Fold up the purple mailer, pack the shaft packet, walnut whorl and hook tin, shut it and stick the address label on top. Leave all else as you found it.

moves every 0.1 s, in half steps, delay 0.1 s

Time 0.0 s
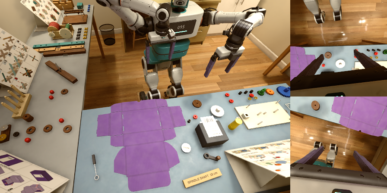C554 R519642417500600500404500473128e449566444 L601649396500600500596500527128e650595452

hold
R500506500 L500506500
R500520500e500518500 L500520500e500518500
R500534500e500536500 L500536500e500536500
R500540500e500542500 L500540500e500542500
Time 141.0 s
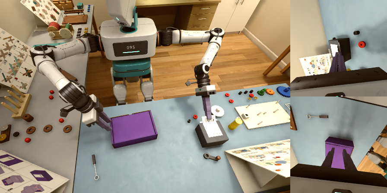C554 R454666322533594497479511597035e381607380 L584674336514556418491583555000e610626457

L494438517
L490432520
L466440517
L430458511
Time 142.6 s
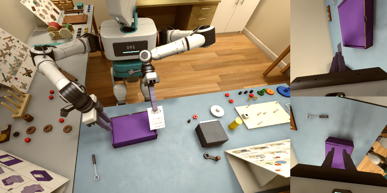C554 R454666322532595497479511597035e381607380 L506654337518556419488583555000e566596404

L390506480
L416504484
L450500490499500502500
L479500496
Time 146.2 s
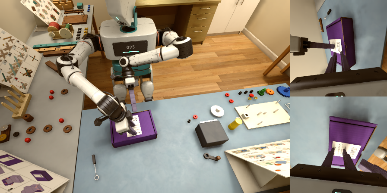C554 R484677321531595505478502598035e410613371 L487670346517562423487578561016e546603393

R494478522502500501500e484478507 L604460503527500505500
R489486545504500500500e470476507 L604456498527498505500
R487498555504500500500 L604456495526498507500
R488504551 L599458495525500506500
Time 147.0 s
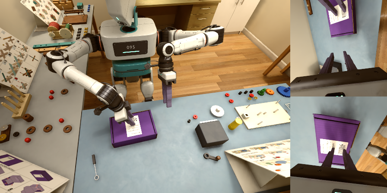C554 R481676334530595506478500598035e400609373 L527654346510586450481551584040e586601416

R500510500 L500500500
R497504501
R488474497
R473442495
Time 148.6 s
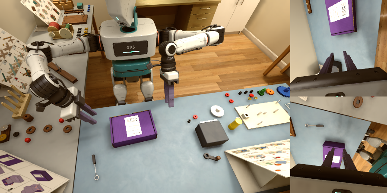C554 R438653326530595507478500598035e378604383 L528653346510586451481550584040e586602417

hold
hold
hold
hold
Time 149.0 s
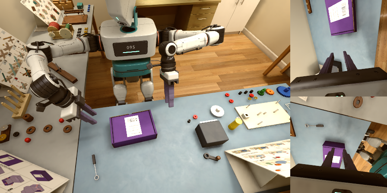C554 R438653326530595507478500598035e378604383 L528653346510586451481550584040e586602417

hold
hold
hold
hold
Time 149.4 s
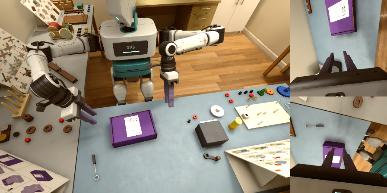C554 R438653326530595507478500598035e378604383 L528653346510586451481550584040e586602417

done
